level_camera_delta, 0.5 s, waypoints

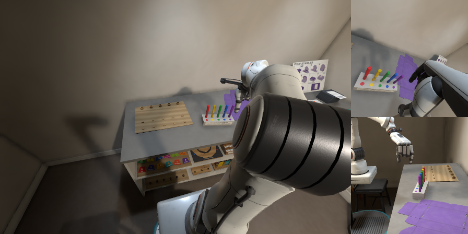R 369 464 593, 11 99 0, 44 -5 90, 52, tips 22 16 177, 22 118 178, 9 61 105, -14 57 93, -30 56 85. Base. Camera 1519, 0 69 72, 100 0 0

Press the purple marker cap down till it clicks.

done
